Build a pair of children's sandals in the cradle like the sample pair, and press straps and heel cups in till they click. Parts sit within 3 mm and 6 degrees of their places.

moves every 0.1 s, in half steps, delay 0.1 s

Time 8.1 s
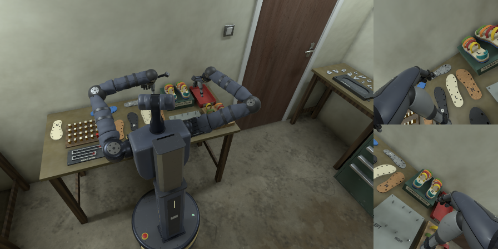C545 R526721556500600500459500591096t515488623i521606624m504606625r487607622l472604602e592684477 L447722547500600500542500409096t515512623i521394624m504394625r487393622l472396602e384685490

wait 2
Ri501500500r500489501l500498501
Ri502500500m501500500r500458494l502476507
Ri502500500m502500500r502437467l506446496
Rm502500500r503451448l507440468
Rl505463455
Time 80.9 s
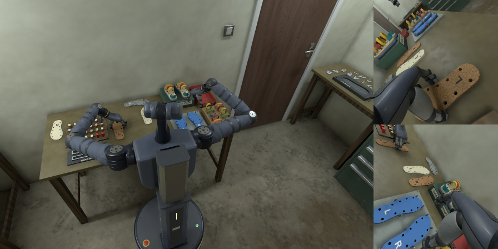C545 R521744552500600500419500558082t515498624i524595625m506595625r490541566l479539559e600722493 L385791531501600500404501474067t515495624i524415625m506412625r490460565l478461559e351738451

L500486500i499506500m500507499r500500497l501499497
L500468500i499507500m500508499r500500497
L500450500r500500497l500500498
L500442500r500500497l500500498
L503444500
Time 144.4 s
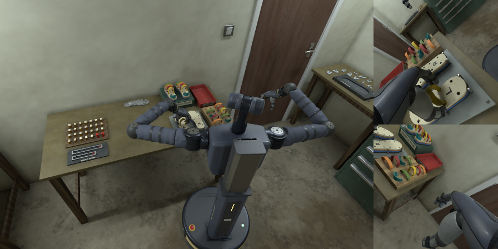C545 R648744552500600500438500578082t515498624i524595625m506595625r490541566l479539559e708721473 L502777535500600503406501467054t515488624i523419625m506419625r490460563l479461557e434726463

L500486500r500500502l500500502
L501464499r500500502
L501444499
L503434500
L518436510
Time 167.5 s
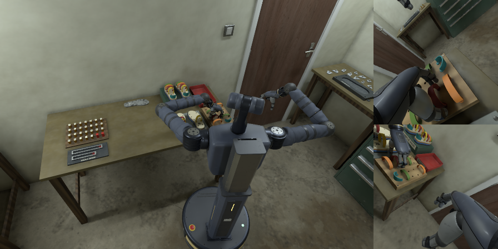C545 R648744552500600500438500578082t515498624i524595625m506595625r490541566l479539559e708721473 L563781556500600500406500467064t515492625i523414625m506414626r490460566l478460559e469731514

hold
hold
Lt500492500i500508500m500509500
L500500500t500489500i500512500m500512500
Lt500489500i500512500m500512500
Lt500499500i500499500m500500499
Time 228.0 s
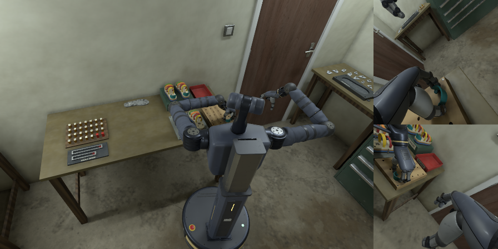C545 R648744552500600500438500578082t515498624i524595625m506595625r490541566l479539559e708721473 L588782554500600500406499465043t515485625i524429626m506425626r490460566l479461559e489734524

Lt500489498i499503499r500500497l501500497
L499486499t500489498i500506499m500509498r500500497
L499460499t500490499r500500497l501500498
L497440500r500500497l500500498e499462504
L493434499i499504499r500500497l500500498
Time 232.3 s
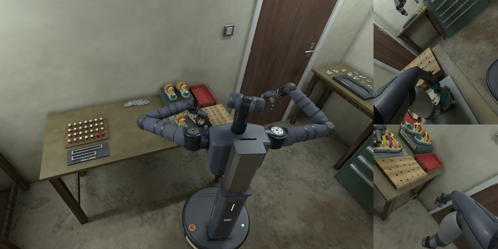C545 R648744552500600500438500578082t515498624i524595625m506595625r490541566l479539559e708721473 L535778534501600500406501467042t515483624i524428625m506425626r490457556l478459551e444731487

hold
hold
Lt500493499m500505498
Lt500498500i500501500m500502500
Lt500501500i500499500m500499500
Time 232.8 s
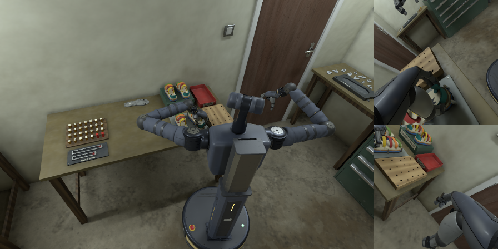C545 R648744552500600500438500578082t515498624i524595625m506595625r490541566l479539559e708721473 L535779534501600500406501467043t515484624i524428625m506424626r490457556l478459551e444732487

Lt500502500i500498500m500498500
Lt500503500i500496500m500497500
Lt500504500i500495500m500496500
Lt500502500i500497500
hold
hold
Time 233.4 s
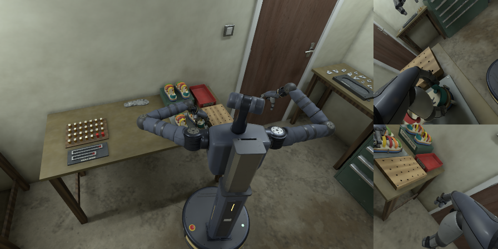C545 R648744552500600500438500578082t515498624i524595625m506595625r490541566l479539559e708721473 L535779534501600500406501467052t515488624i524423625m506420626r490457556l478459551e444732487

hold
L500498500
L500478500
L500456497
L501446496t500499500i500497500r500501502l500501502
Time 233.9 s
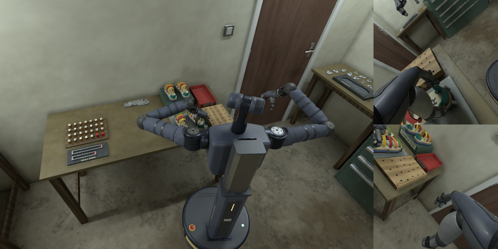C545 R648744552500600500438500578082t515498624i524595625m506595625r490541566l479539559e708721473 L535774534501600500406501467052t515487624i524423625m506419626r490457556l478459551e444730487

L504446490r500502506l501502505
L507452484500498503500m500501500r500501505l500501504
L507462479500496503500
L506478486r500500502l500500502
Lm500500499r500500502
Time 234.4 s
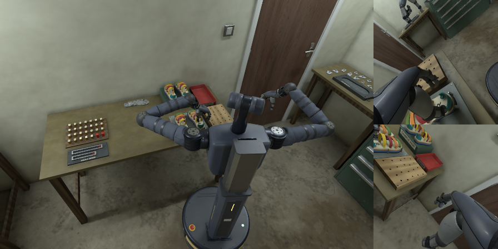C545 R648744552500600500438500578082t515498624i524595625m506595625r490541566l479539559e708721473 L537763530500600500406500465052t515487624i524420625m506420626r490459562l478460556e443726487

L500498500r500500502
L500500500r500500502l501500502
Lt500499500r500500502
Lt515494501i501489500m500496501r500500502
Lt542471493i501471495m500480502r500502517l501503505
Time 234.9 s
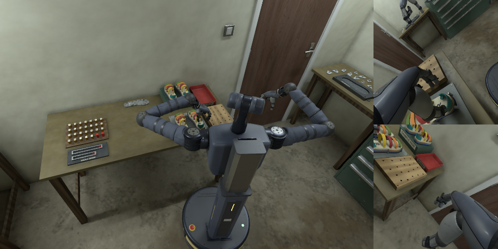C545 R648744552500600500438500578082t515498624i524595625m506595625r490541566l479539559e708721473 L537763530500600500406500465052t519485625i524417626m506419625r490459565l479460559e444726487

Lt552449477i502454484m499457497r497476549l497494529
Lt535434461i501457479m499441482r493424548l487461545
Lt502437456i501471482m498455480r493403516l477425524
Lt485459471m499477485r496427485l484426496
Lt490486490i501492492m499493494r499470483l495461486
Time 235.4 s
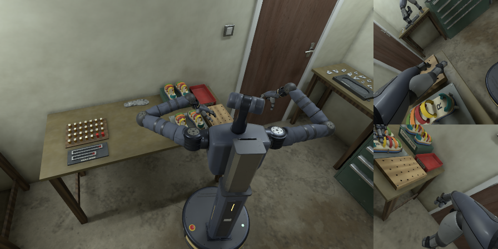C545 R648744552500600500438500578082t515498624i524595625m506595625r490541566l479539559e708721473 L537763530500600500406500465029t565402576i526362603m504353608r483367609l459392598e444726487

Lt500502503i497505505m500504503r500490491l500491493
Lt498515511i491535523m499540519r501518511l500505504
Lt486527513i491570527m500587504r504571514l507541513
Lt473538507i495577515m502591467r507595480l516572493
Lt466542493i499550502m503556449r506571453l517565466
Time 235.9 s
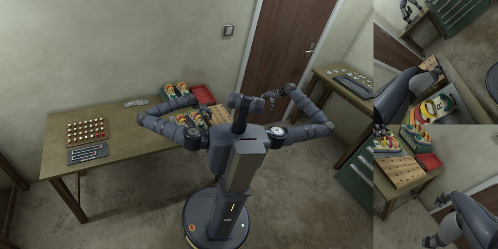C545 R648744552500600500438500578082t515498624i524595625m506595625r490541566l479539559e708721473 L537763530500600500406500465000t547426590i517425629m504440610r486433613l459432603e444726487

Lt477528492i501529495r504527454l519529458
Lt486515494i500510497r501504479l506505476
Lt495504498i500506498m500501497r500500493l500501491
L500502500t498501499r500500497l500500497
L500516500t498501499
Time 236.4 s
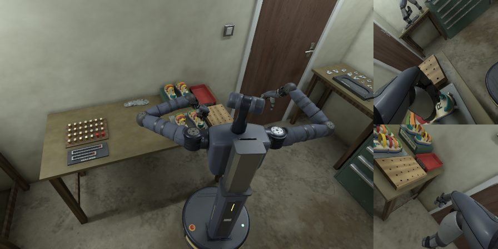C545 R648744552500600500438500578082t515498624i524595625m506595625r490541566l479539559e708721473 L537763530500600500406500465000t523455581i517453624m506456574r490460567l478461560e444726487

L500532500i500499500e500506497
L500538500e500508497
L499536499e499510496
L497530500i500498501
L496524504
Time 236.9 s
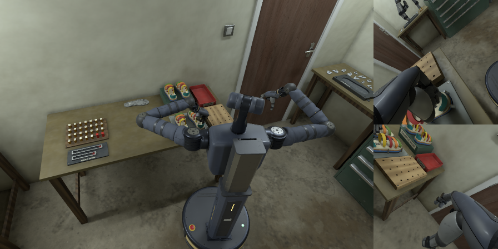C545 R648744552500600500438500578082t515498624i524595625m506595625r490541566l479539559e708721473 L537772530500600500406500465000t521456580i518454624m506457574r490460566l478461560e443729487

L496522507
L492528509i499497501
L489534511
L486536511
L484536510
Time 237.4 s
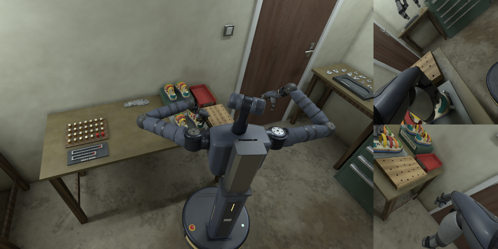C545 R648744551500600501438499578082t515498624i524595625m506595625r490541566l479539559e708721473 L537773531502600500406502466000t521456580i518459622m506457574r490460566l478461560e443729487

hold
L483536509i497489504
Li497488504
L484532507i497487504
L490516501i497488504
L494496497i497485504
L497482503i497489503
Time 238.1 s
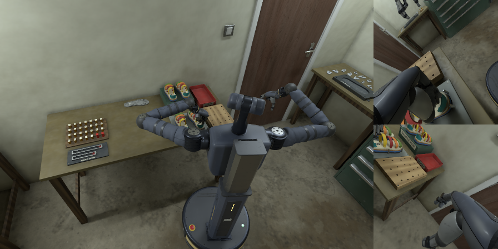C545 R648744552500600500438500578082t515498624i524595625m506595625r490541566l479539559e708721473 L536773530500600499406500465000t521456580i517453624m506457574r490460566l478461560e443729486

L497468514i497489503
L492460531i500501500
L483462551i501504499
L478472562
L478484562e510488518
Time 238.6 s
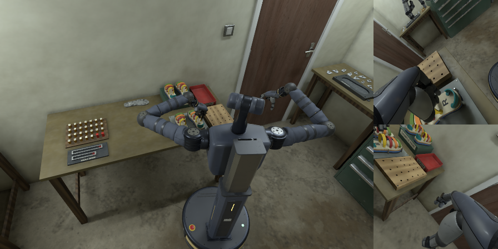C545 R648744552500600500438500578082t515498624i524595625m506595625r490541566l479539559e708721473 L533764540500600500406500465000t521456580i517451625m506457574r490460566l478461560e445727490

L486498545e509494514
L492512525
L496522510
L496526501
L497522500
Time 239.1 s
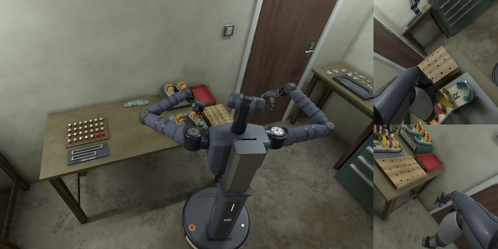C545 R648744552500600500438500578082t515498624i524595625m506595625r490541566l479539559e708721473 L531766547501600500406501465000t521456580i518453624m506457574r490460566l478461560e446727492

L496528499
L494534497
L492538497
Li499497501
hold
L489538497
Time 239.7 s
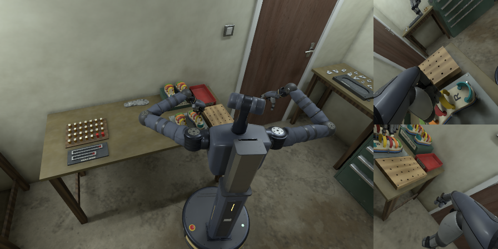C545 R648744552500600500438500578082t515498624i524595625m506595625r490541566l479539559e708721473 L532767547502600501406502465000t521456580i518454624m506457574r490460566l478461560e446728491

Li499496501
L487534496i499495502
L489516497
L490496499
L492486509
L492478517i499499500
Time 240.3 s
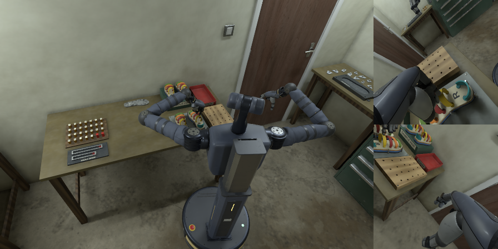C545 R647744553500600500438500578082t515498624i524595625m506595625r490541566l479539559e708721473 L530765548500600500406500465000t521456580i517449625m506457574r490460566l478461560e446727491

L493486527i500502500
L492500534i500503499
L492518528
L494528517i500501500
L497528506
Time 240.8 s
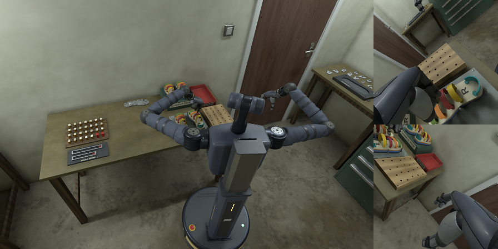C545 R648744553500600500438500578082t515498624i524595625m506595625r490541566l479539559e708721473 L528767554500600500406500465000t521456580i517453624m506457574r490460566l478461560e448728494

L497524500
L497522500
L496530499e496506493
L493536499e496506493
L492540497e496508493
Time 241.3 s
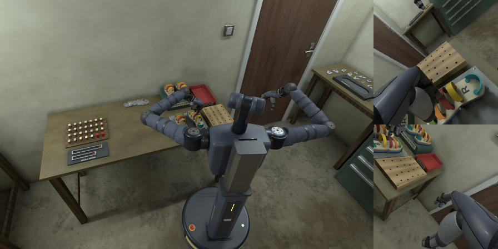C545 R648744552500600500438500578082t515498624i524595625m506595625r490541566l479539559e708720473 L529769555501600501406502465000t521456580i518457623m506457574r490460566l478461560e448729494

Li499495502
Li499493502
Li499492503
R494500506 Li499493503
L490536496i499493502
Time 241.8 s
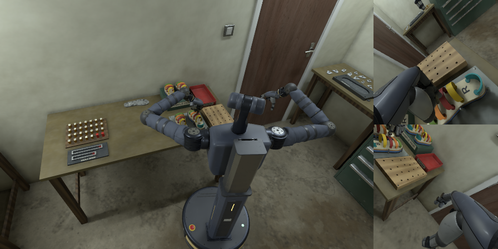C545 R648744552500600500438500578082t515498624i524595625m506595625r490541566l479539559e708720473 L528768555502600502406502465000t521456580i518456623m506457574r490460566l478461560e448729494

R499500504 L492520497i498490503
R499500504 L490500496i498490503
L490488504i498490503
L492480517i499494502
L492486528i500502500
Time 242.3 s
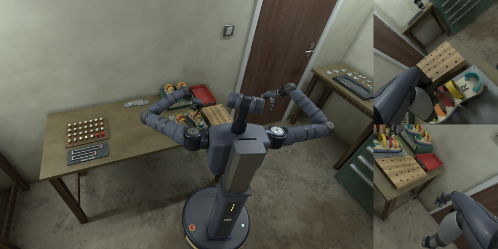C545 R647744553500600500438500578082t515498624i524595625m506595625r490541566l479539559e708720473 L526766556500600500406500465000t521456580i516445627m506457574r490460566l478461560e448728494

L487502533i501505499
L487520527i501506498
L492528517
L497528506
L500524500i500502500
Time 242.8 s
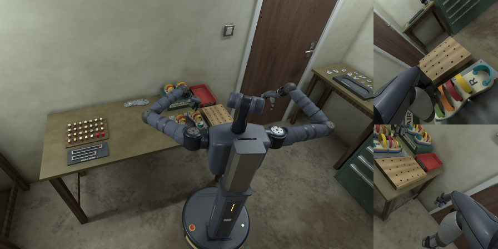C545 R648744552500600500438500578082t515498624i524595625m506595625r490541566l479539559e708720473 L524770562500600500406500465000t521456580i517452624m506457574r490460566l478461560e450730496

L497524497i500501500
L494532497
L492536497
L492540497i499495502
L490540496
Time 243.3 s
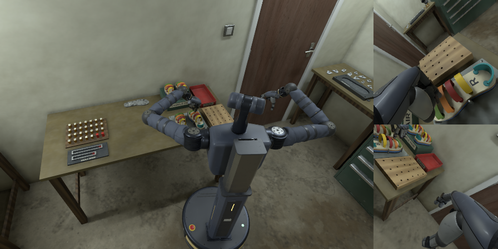C545 R648744552500600500438500578082t515498624i524595625m506595625r490541566l479539559e708720473 L525771562502600502406502465000t521456580i518457623m506457574r490460566l478461560e450731496

R496502504 Li499494502
Li499493502
hold
L490536496i498491503
R499500504 L493518496t500499500i498490503e497498497
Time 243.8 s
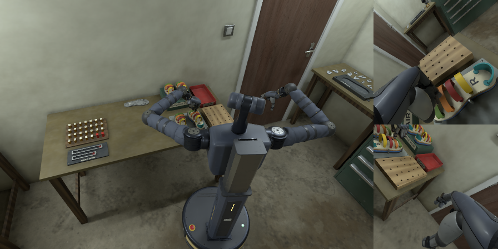C545 R648744552500600500438500578082t515498624i524595625m506595625r490541566l479539559e708720473 L525771562502600501406502465000t521457580i518455623m506457574r490460566l478461560e450731496

L492500497e499486501
L492488506i499493502e501488504
L492480517i499494502
L490486527i500500501
L489502531i500503499
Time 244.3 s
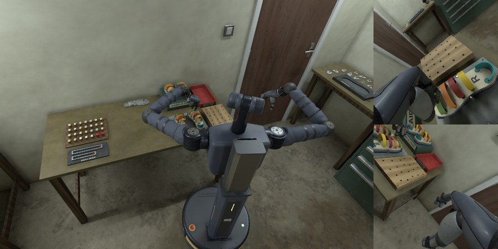C545 R648744552500600500438500578082t515498624i524595625m506595625r490541566l479539559e708721473 L522768565500600500406500465000t521456580i516447626m506457574r490460566l478461560e451729498

L489518526i501505499
L493528516
L496528507
L497524500
L496524499
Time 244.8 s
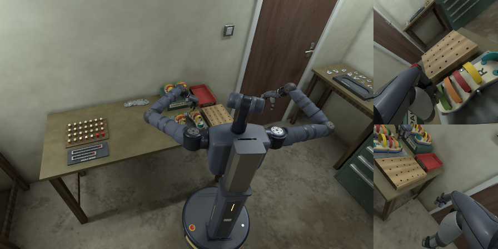C545 R648744552500600500438500578082t515498624i524595625m506595625r490541566l479539559e708721473 L521773569501600500406501466000t521456580i518453624m506457574r490460566l478461560e452731499

L494532497
L493538499i499498501
L490542499
Li499495502
R494500506 L486540497i499495502
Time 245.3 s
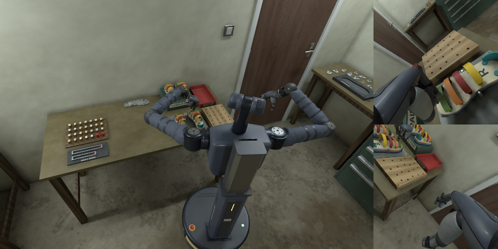C545 R648744552500600500438500578082t515498624i524595625m506595625r490541566l479539559e708721473 L522773569502600501406502465000t521456580i518456623m506457574r490460566l478461560e452732499

hold
Li499494502
L489538497
R497502506 L492518497
L489496497i499494502
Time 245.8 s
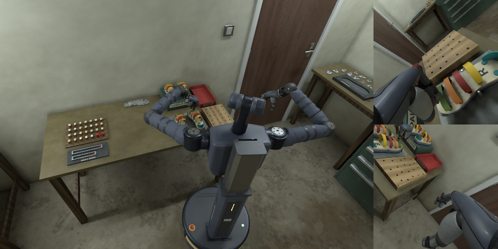C545 R648744552500600500438500578082t515498624i524595625m506595625r490541566l479539559e708721473 L521773569501600501406501465000t521456580i517453624m506457574r490460566l478461560e452732499

L479482493i499494502
R500498500 L466472489e480482477
L443472478i500502500e472478466
L422484468i501504499
L412498466
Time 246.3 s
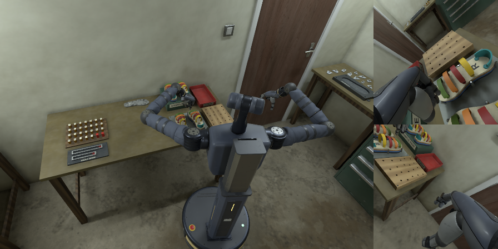C545 R648744552500600500438500578082t515498624i524595625m506595625r490541566l479539559e708721473 L509768565500600500406500465000t521456580i517451625m506457574r490460566l478461560e446728491

L416508471
L439518479
L465526487
L483528494
L493526499
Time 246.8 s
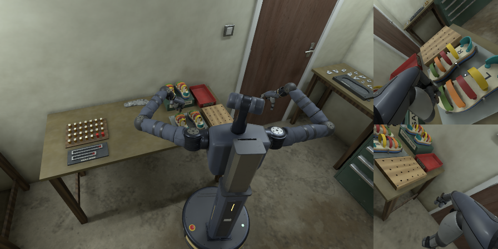C545 R648744552500600500438500578082t515498624i524595625m506595625r490541566l479539559e708721473 L495773560500600500406500466000t521456580i518452625m506457574r490460566l478461560e441730482

L497524500
L496532499
L493538499i499498501
L490542499
hold
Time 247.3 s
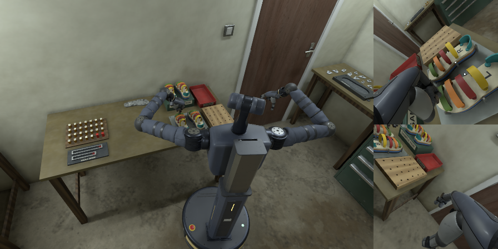C545 R648744552500600500438500578082t515498624i524595625m506595625r490541566l479539559e708721473 L496773560501600501406502465000t521456580i518455623m506457574r490460566l478461560e441730482

R494500506 L489540497i499497501
hold
Li499496501
L489536497
L489518497
L492498497i499495502
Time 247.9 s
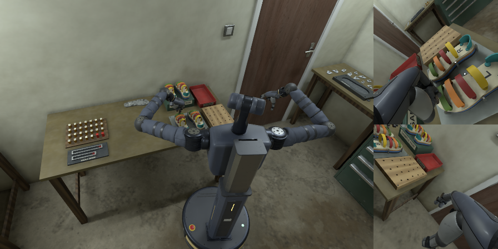C545 R648744552500600500438500578082t515498624i524595625m506595625r490541566l479539559e708721473 L495773560501600501406501465000t521456580i517454624m506457574r490460566l478461560e441730482

L496482493i499495502
L501470484i499495501
L510468470i500501500e490480482
L514478463
L511498472i501504499
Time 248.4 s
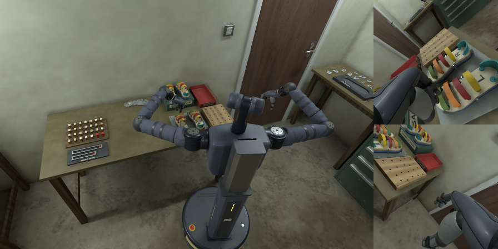C545 R648744552500600500438500578082t515498624i524595625m506595625r490541566l479539559e708721473 L496768554500600500406500465000t521456580i517451625m506457574r490460566l478461560e439727478

L506516483i500502500
L500524492
L499524496500500500500
L499524499
R500502500 L496530499
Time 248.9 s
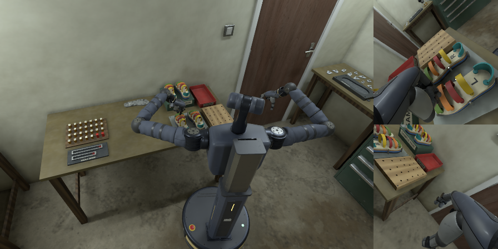C545 R648744552500600500438500578082t515498624i524595625m506595625r490541566l479539559e708721473 L497771552500600501406501465000t521456580i518455623m506457574r490460566l478461560e438728476

L493536499i500498501
L493540499
hold
Li499495502
L489540494i499494502
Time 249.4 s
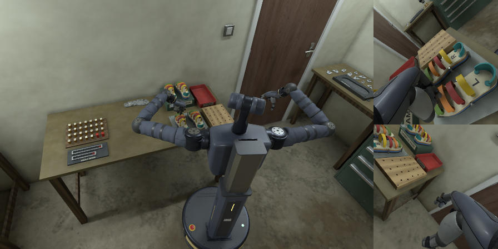C545 R648744552500600500438500578082t515498624i524595625m506595625r490541566l479539559e708721473 L497771552501600502406502465000t521456580i518457623m506457574r490460566l478461560e438728476

Li499493502
L489536494
R494500506 L492518497i499494502
R496500504 L494498497
L499482490i499494502
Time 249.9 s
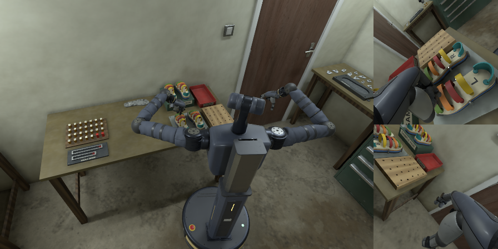C545 R648745552500600500438500578082t515498624i524595625m506595625r490541566l479539559e708721473 L496771552500600500406500465000t521456580i517453624m506457574r490460566l478461560e438728476

L503470483i498493502
L510466473i500498501
L514478466i500502499
L511500472i501504499
L506516483
